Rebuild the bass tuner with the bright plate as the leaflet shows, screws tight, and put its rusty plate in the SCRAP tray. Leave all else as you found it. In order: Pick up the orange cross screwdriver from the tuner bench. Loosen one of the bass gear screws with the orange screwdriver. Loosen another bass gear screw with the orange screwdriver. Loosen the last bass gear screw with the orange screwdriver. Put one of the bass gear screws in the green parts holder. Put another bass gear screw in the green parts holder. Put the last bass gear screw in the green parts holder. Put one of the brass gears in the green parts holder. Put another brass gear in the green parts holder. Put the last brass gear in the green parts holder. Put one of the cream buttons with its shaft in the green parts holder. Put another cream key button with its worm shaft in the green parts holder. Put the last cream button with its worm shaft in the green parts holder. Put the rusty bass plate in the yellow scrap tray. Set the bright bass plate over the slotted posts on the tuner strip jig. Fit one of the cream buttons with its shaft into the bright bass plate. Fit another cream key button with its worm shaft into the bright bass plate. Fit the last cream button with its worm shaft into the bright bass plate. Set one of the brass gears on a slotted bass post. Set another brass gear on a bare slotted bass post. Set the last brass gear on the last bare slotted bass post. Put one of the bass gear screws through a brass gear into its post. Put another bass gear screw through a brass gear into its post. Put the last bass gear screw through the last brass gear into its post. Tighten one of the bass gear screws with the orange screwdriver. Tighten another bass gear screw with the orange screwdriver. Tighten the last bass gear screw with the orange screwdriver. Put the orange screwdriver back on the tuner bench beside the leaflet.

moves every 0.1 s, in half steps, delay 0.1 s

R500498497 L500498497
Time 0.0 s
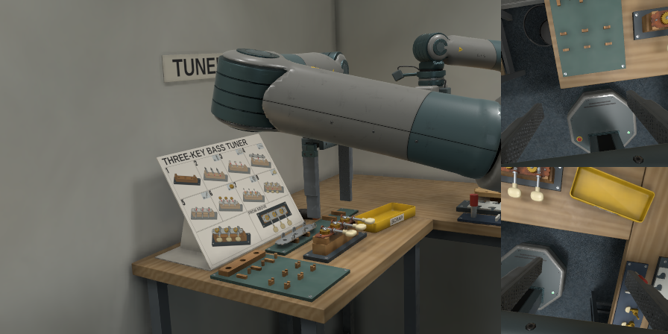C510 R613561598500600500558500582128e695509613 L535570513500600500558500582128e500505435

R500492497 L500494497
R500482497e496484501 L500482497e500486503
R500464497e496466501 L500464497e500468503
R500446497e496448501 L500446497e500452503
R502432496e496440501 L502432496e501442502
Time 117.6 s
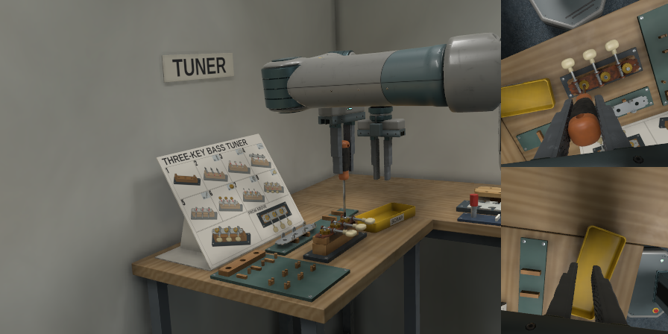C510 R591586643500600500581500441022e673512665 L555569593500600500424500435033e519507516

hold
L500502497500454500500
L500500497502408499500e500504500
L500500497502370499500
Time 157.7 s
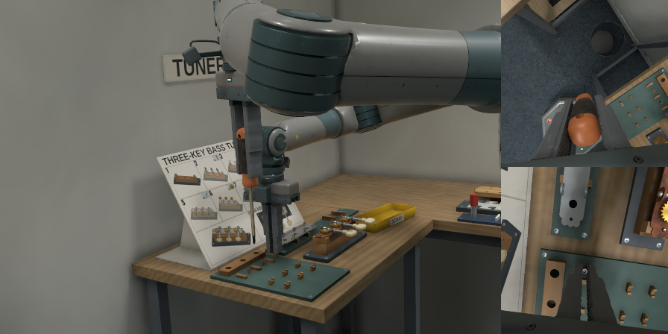C510 R507609563500600500581500442008e574533615 L496543478501600500456500590033e513497397

R504498499
R503492498502500499500
R503492498507500495500
R503492500511500492500
R502494503520502486500
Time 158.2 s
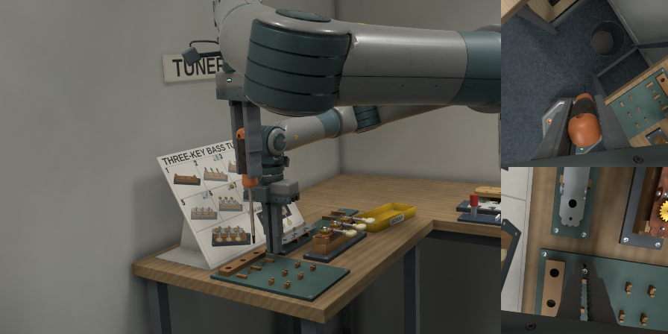C510 R507608563501600501581500442008e574533615 L496543478501600500456500590033e513497397

R502496503523502484500
R502498503523500484500
R502500503520500486500
R502502503
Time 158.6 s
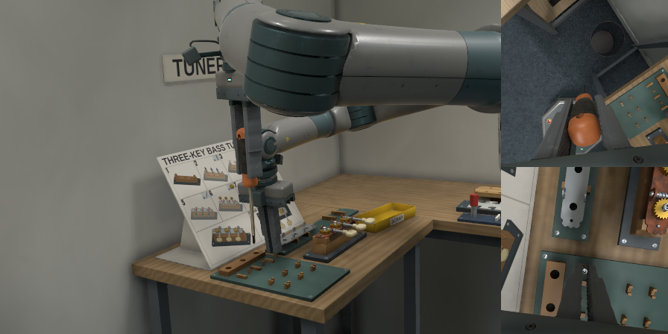C510 R507608563510599513581500442008e568530607 L496543478501600500456500590033e513496397

R504504502
R503502500
R502502499
R500500497
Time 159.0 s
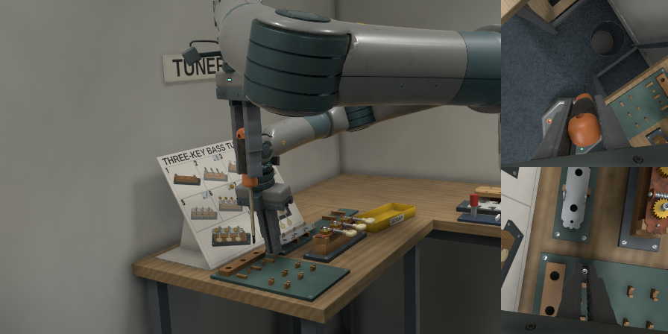C510 R507609563512598517581500441008e566530603 L496543478501600500456500590033e513496397

R500500497498500501500
R500500497490500507500
R502500499480500514500
R502500499472500519500
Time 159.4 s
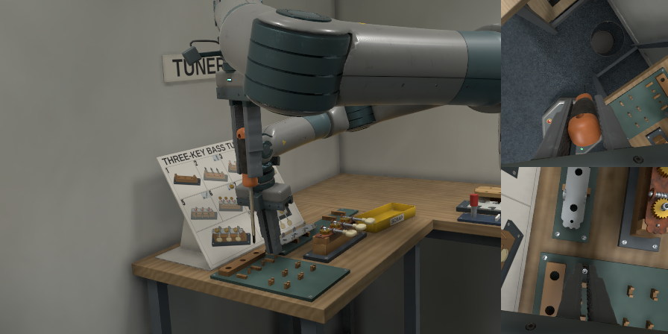C510 R507609563511598515581500441008e566530603 L496543478501600500456500590033e513496397

R504502502470500521500
R504502502479500515500
R503504500487500509500
hold
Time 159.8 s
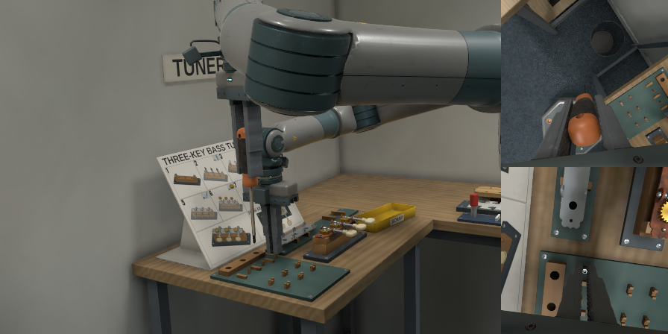C510 R507609563501600501581500441008e573533614 L497543478501600500456500590033e513497397

hold
hold
hold
R502500499
R502502499498500501510
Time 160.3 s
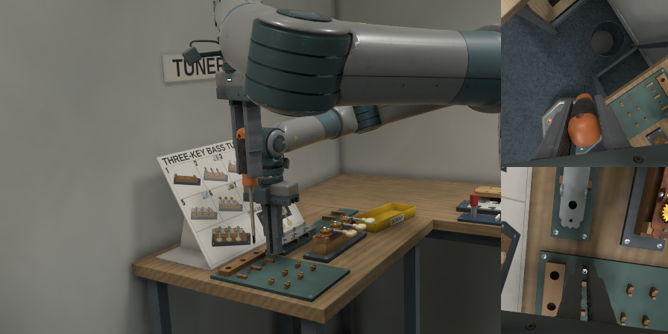C510 R507610563501600500581500441008e574533615 L496543478501600500456500590033e513497397

hold
hold
R503498500501500502500
R506496501
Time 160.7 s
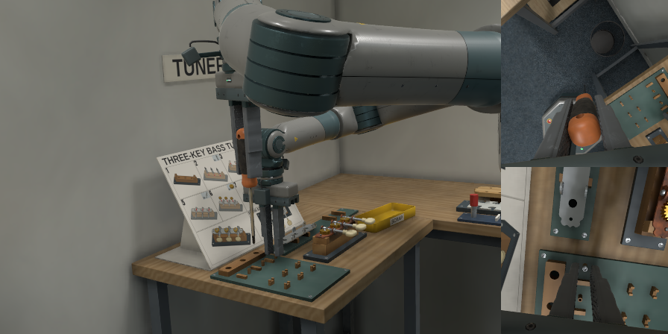C510 R507610563500600500581500442018e574534615 L496544478501600500456500590033e513497397

R506488501
R507476503
R518458509
R539442517
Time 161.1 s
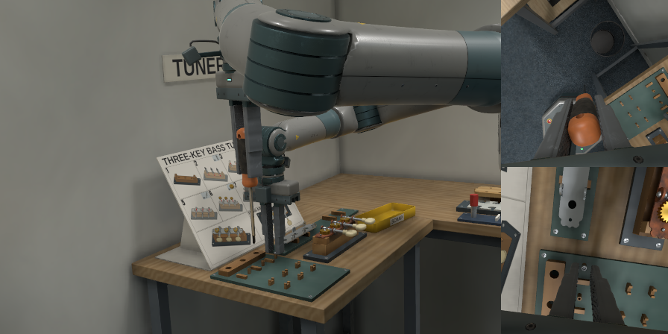C510 R507608563500600500581500442018e574533615 L496543478501600500456500590033e513496397

R569426532
R596420543
R622434556
R638456562
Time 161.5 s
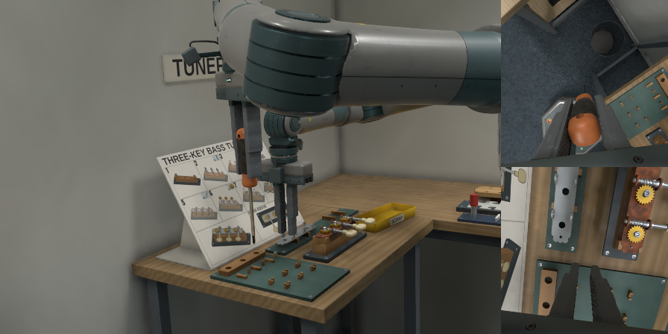C510 R518597568499600500581501441018e579528624 L496543478501600500456500590033e513496397

R642478564
R633488558
R606496548
R579502533
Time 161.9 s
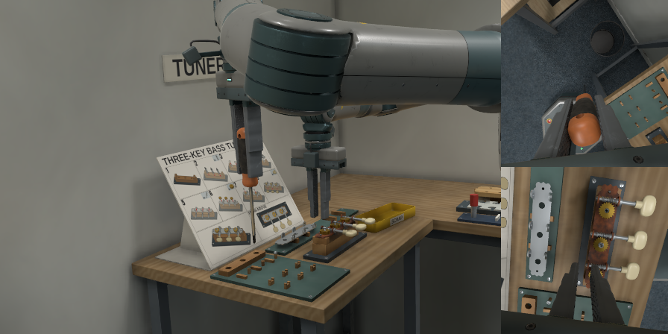C510 R539593578498600500581502442018e594526640 L497543478501600500456500590033e513497397

R547504518
hold
hold
hold
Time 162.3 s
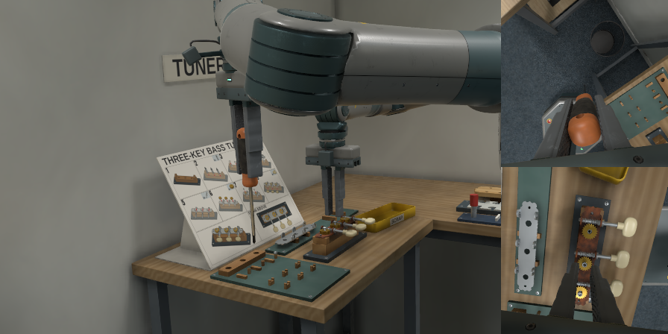C510 R546593581499600500581501442018e602526646 L496543478501600500456500590033e513497397

hold
R504512502
R504524502
R504530502499500498500
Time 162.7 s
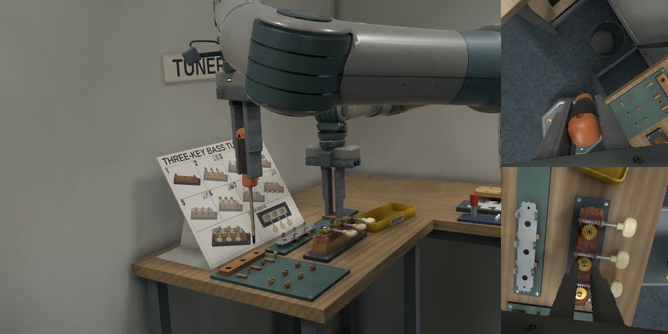C510 R547594581500600500581500442018e602526646 L496543478501600500456500590033e513497397

R503524500
R503516500
R503510500
hold
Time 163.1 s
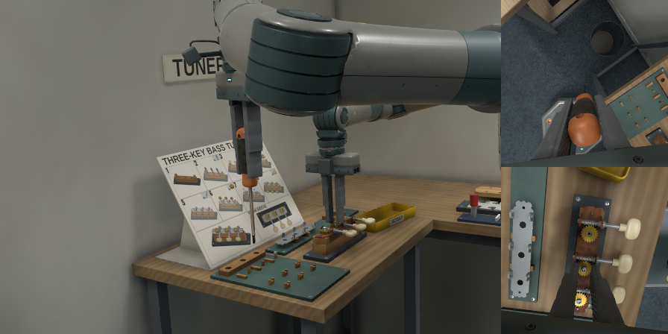C510 R547598581501600500581499442018e602529645 L496543478501600500456500590033e513497397

hold
hold
R501498502501500502482
hold
hold
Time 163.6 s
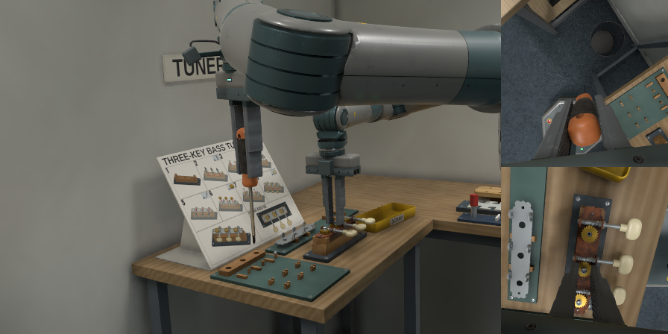C510 R547599582500600500581500442013e603529645 L496543478501600500456500590033e513497397

hold
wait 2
R502492499
R500482497
R485470489
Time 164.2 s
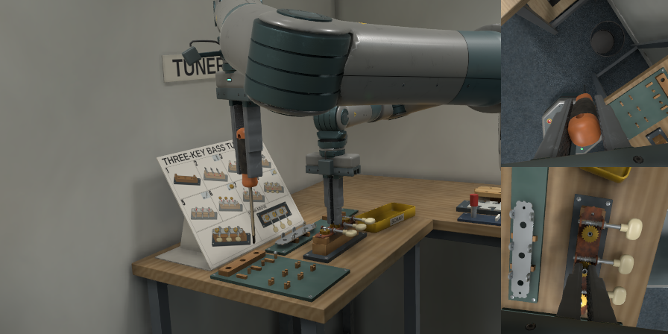C510 R547598582500600500581500442008e602529645 L496543478501600500456500590033e513497397

R464462476503500498500
R430470456507500495500
R403480438511500492500
R383492426513500491500
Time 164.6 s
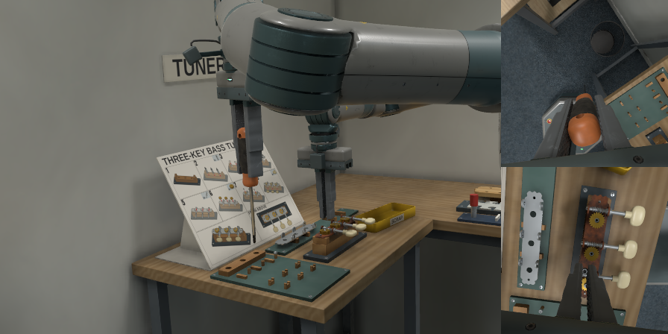C510 R540594577502600502581500442008e596526642 L497543478501600500456500590033e513497397

R375498422515500490500
R374512420514500492500
R375526422514500492500
R384540427514498495500
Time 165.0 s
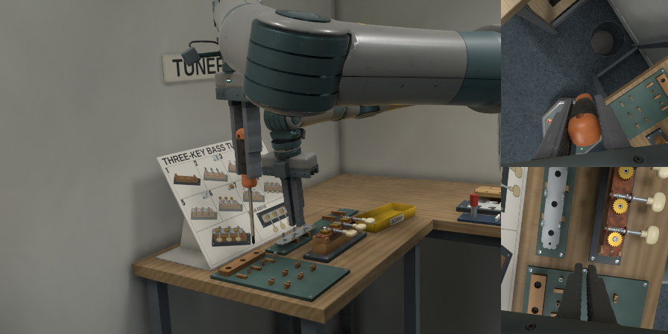C510 R519594565509599510581498441008e576524621 L496544478501600500456500590033e513497397

R397544436512498496500
R419540450509500499500
R443530464507500500500
R467518481
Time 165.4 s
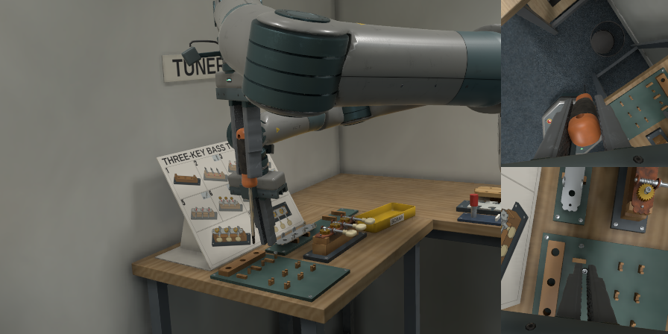C510 R503601554513598516581499441008e563525597 L496544478501600500456500590033e513496397

R485508493
hold
hold
hold
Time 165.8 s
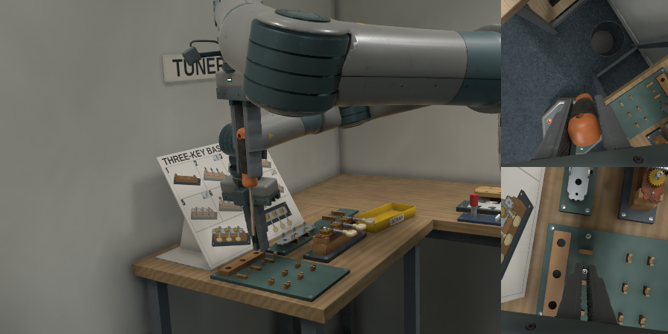C510 R500603552512598517581500442008e560526590 L497543478501600500456500590033e513496397

hold
R502520499
R502536499
R502540499
R503526500
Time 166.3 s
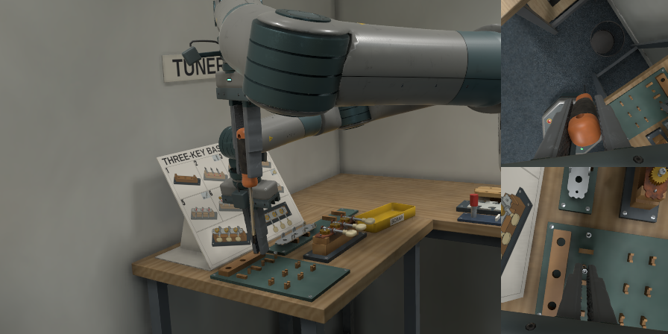C510 R499605552512598517581500442008e560527589 L496543478501600500456500590033e513496397

R503512500
R503504500
R502500499
R502500499498500501500
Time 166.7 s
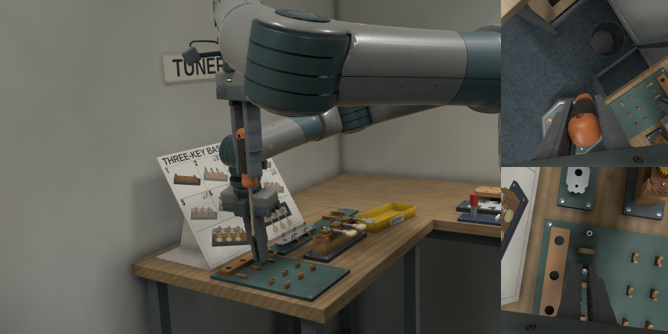C510 R499609552512598517581500442008e561529589 L496543478501600500456500590033e513496397

R502502499490500507500
R503502500480500514500
R504502502472500519500
R505502504470500521500
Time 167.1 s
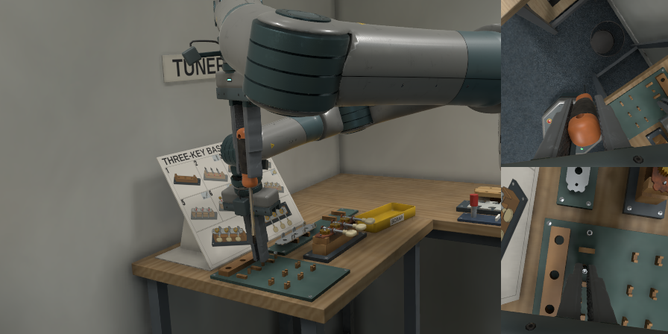C510 R499609552509599514581500442008e562530592 L496543478501600500456500590033e513496397

R505504504479500515500
hold
hold
hold
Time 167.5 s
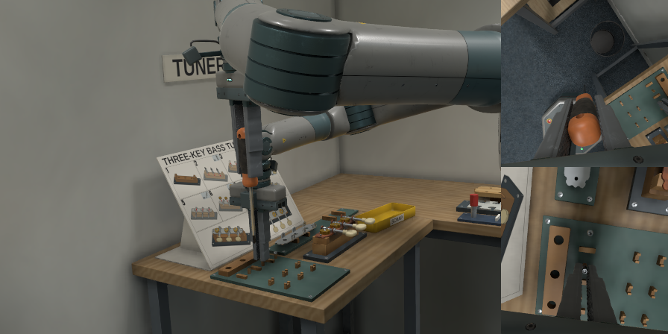C510 R499609552500600500581500442008e567532603 L497543478501600500456500590033e513496397

hold
hold
R504498499
R503492498
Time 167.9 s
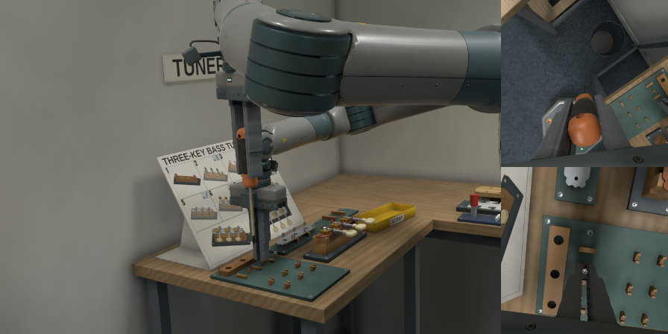C510 R499609552500600500581500442008e567532603 L497543478501600500456500590033e513497397

R502492499505500497500
R503492500511500492500
R503494500520500486500
R504498502525500483500
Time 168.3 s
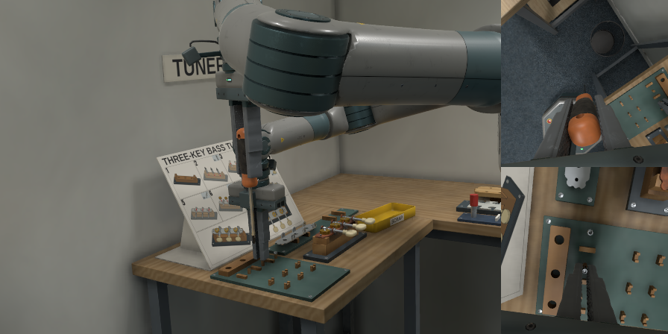C510 R499608552502600503581500442008e566531602 L496543478501600500456500590033e513497397

R502498503523500484500
R502498503520500486500
R502500503
R504504502
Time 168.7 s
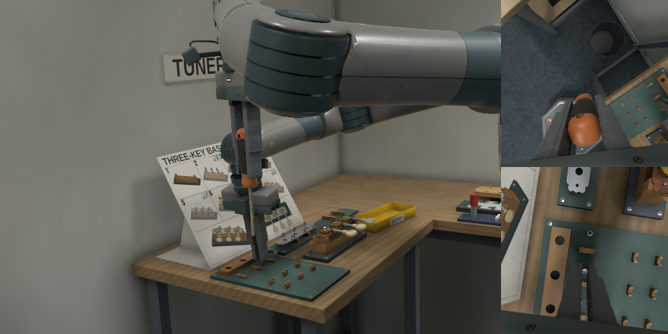C510 R499608552511598515581500442008e561529591 L496543478501600500456500590033e513496397

hold
R503502500
R502500499
R500500497498500501500
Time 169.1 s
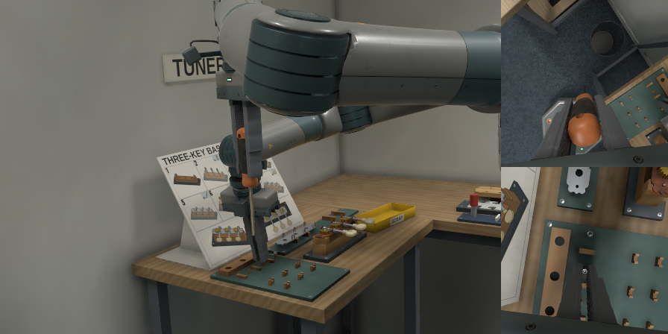C510 R499609552512598517581500442008e561529589 L497543478501600500456500590033e513496397

R500500497490500507500
R502500499480500514500
R503502500473500521500
R504502502472500522500
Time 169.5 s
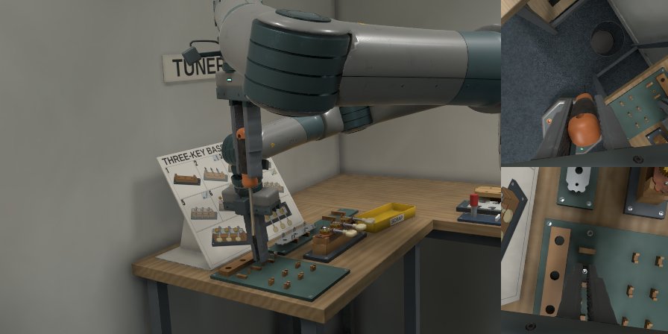C510 R499609552509599512581500442008e562529591 L496543478501600500456500590033e513496397

R504502502477500516500
R503502500
hold
hold
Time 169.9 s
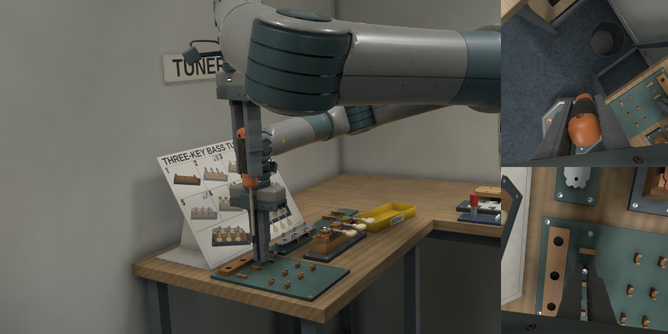C510 R499610552501600500581500442008e567532603 L496543478501600500456500590033e513497397

hold
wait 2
R502500499500500500510
hold
hold
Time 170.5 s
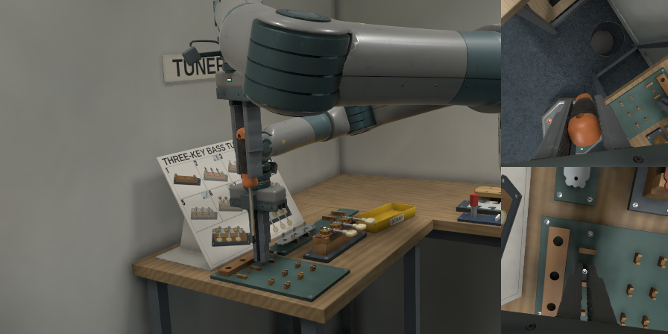C510 R499610552500600500581500442018e567532603 L496543478501600500456500590033e513496397

hold
hold
R504488502
R507476503
R523462508
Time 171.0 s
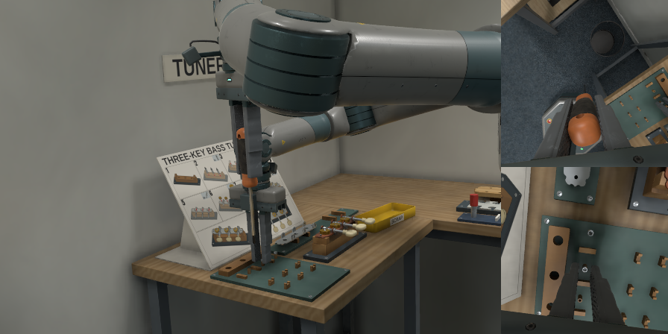C510 R499610552501600500581499442018e567532603 L496543478501600500456500590033e513496397

R545452520
R576442535
R604436547
R624438555
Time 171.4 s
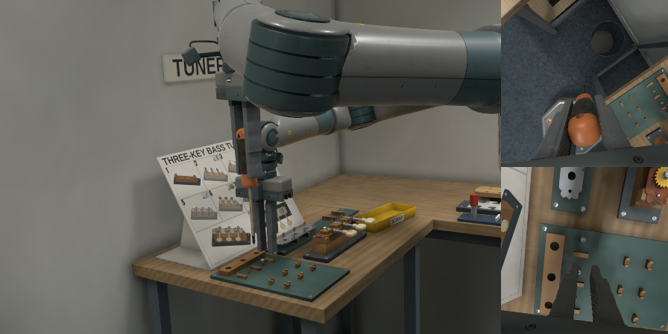C510 R504603554500600500581500442018e569529609 L496544478501600500456500590033e513496397

R636446562
R634460560
R627474556
R601488544
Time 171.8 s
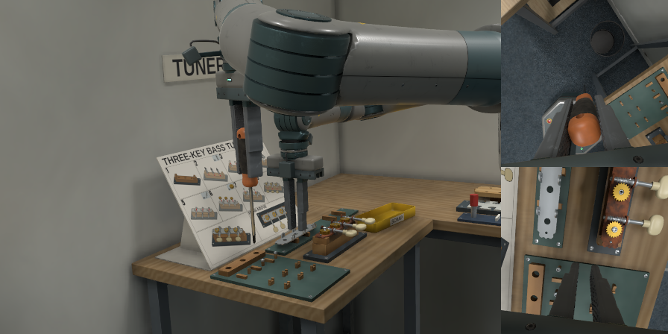C510 R524594564499600500581501442018e581526627 L497543478501600500456500590033e513497397

R573498532
R544502518
hold
hold
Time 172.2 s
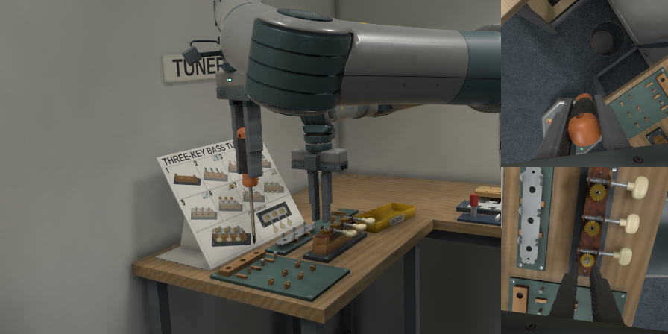C510 R537593570500600500581500442018e590525636 L497543478501600500456500590033e513497397

hold
hold
hold
hold
R502512503
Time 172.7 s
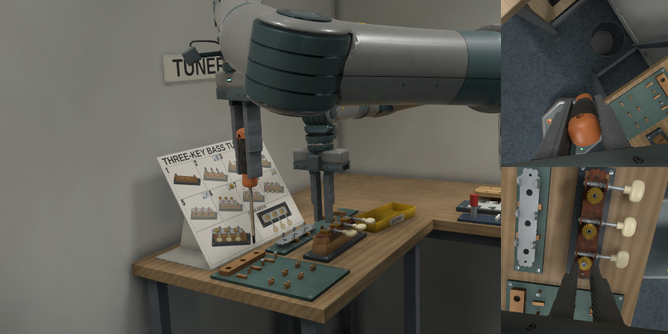C510 R538593570500600500581500442018e590526637 L496543478501600500456500590033e513497397

R503524505
R505530504
R504524502
R503516500
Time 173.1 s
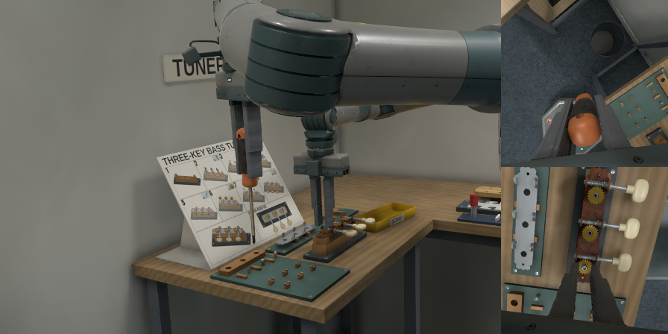C510 R538597570501600500581500442018e591527637 L496543478501600500456500590033e513497397

R503510500
hold
hold
hold
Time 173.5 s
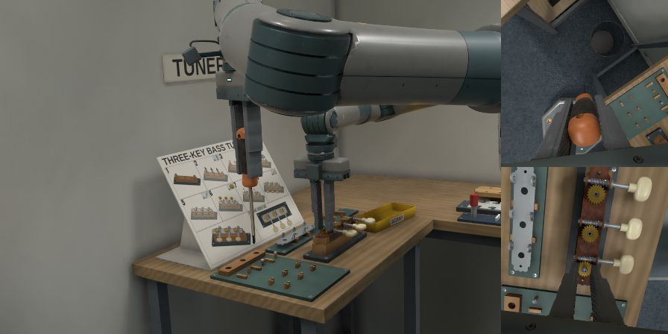C510 R538599570501600500581500442018e591529637 L496543478501600500456500590033e513497397

R503498500500500500482
hold
hold
hold
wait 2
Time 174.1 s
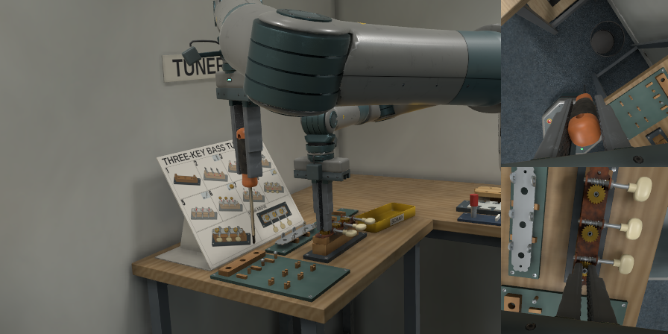C510 R538599570501600500581499442008e591529636 L496543478501600500456500590033e513497397

R503490500
R500482500
R486470490
R464464476502500499500
R433468456507500495500
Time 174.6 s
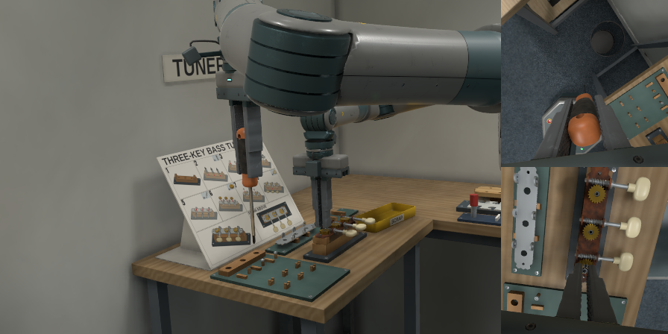C510 R537596570501600500581499442008e591528636 L497543478501600500456500590033e513497397

R404482440513500494500
R386502428514500492500
R377518422514498492500
R375528422514498492500
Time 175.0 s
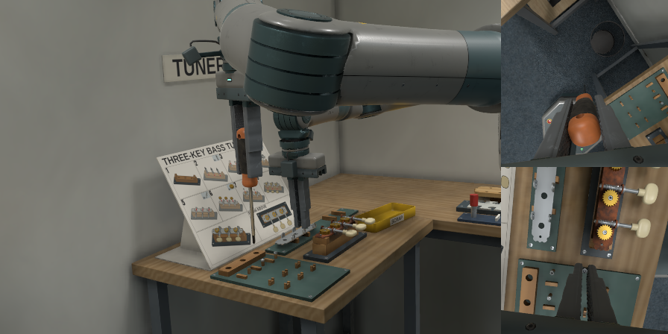C510 R522594560506600506581499442008e577524623 L496543478501600500456500590033e513497397

R376534423514500495500
R383534426514500495500
R395532434512500496500
R416526446510498498500
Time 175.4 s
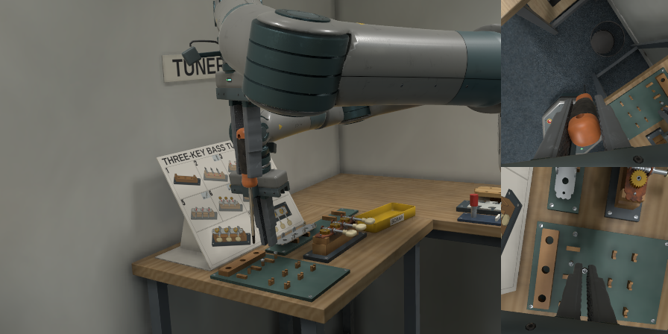C510 R502600548511599513581498442008e562524596 L496543478501600500456500590033e513496397

R439518462
R464510479506500501500
hold
R497500500501500502500
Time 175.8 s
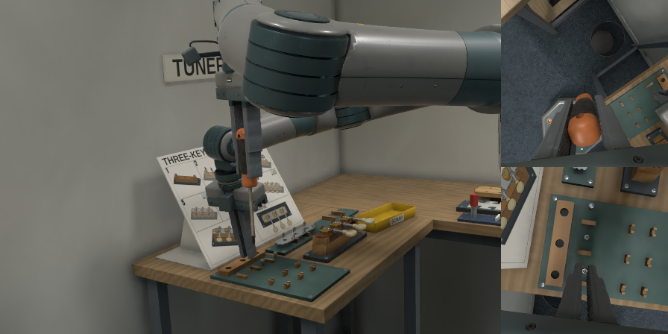C510 R492603541513598517581499442008e556524575 L496543478501600500456500590033e513496397

R503500500
hold
hold
R502518499
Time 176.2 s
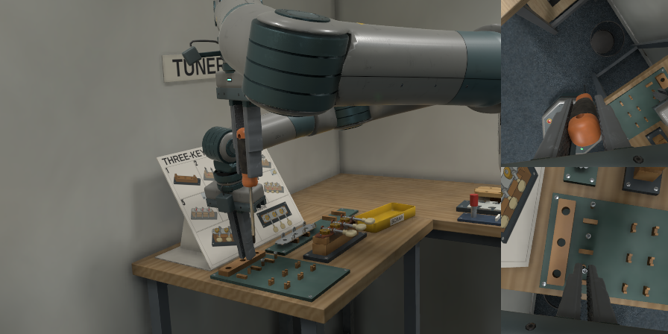C510 R491603541512598517581500442008e556524573 L496543478501600500456500590033e513496398

R502536499
R502540499
R503526500
R503512500
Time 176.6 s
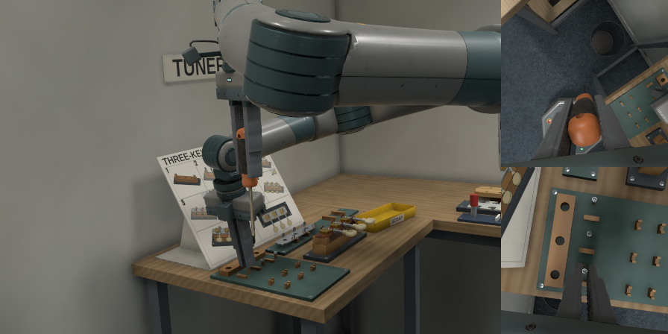C510 R491608541513598517581500442008e556527571 L496543478501600500456500590033e513496397

R503504500
R502500499
R502500499498500501500
R502502499490500507500
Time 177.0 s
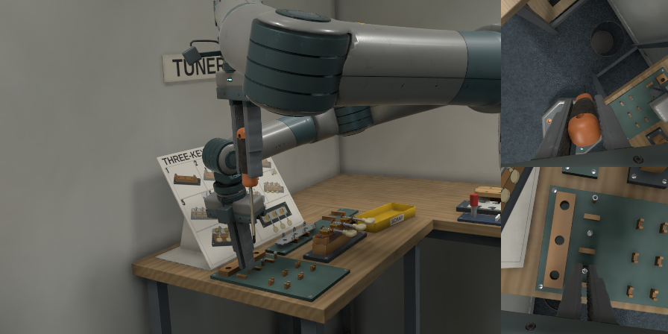C510 R491609541512598517581500442008e556528570 L497543478501600500456500590033e513496397

R503502500480500514500
R504502502472500519500
R507502503470500521500
R507504503479500515500
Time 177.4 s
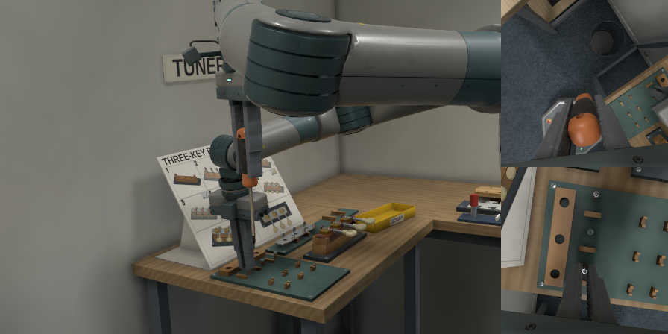C510 R491609541505600507581500442008e558529579 L497543478501600500456500590033e513496398

hold
hold
hold
hold
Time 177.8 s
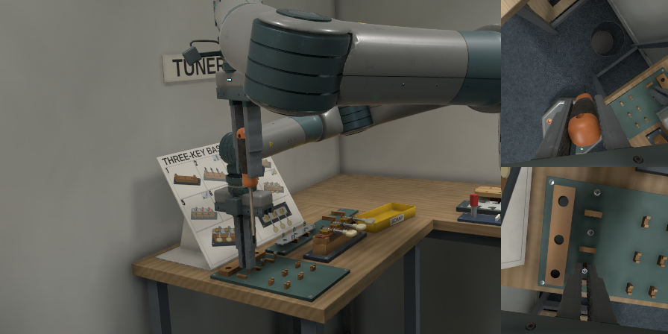C510 R491609541500600501581501442008e561530589 L497543478501600500456500590033e513496397

hold
R504498499
R504492499
R503492500504500495500
